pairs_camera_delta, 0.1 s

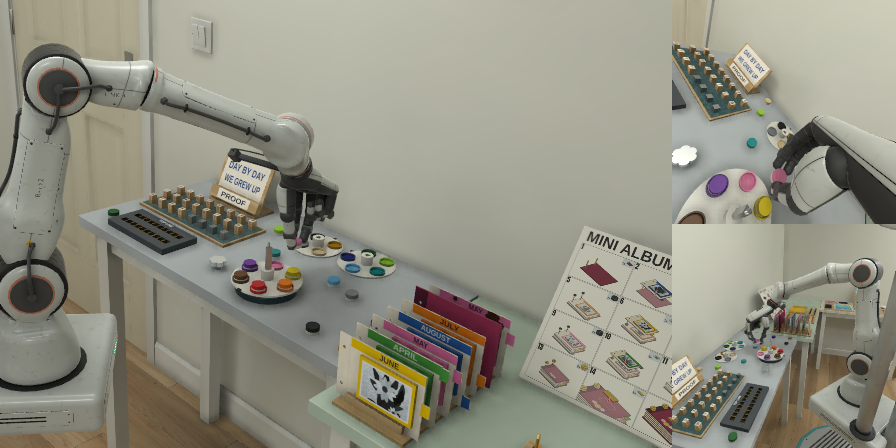R -87 27 1637, -8 91 40, 32 -36 88, 20, tips 21 46 177, 34 86 179, 9 87 178, -14 57 84, -30 58 76. Base. Camera 1595, 8 -91 -40

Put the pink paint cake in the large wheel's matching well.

position x=-13 y=-9 z=-3 rotation rx=-0.8 ry=+8.2 rz=+3.7 grip=-15 thumb thumb_x=+1 thumb_y=+9 thumb_z=-2 index index_x=-1 index_y=-6 index_z=-2 middle middle_x=+0 middle_y=-4 middle_z=-1 ring ring_x=+0 ring_y=+1 ring_z=-3 little little_x=+0 little_y=+1 little_z=-2
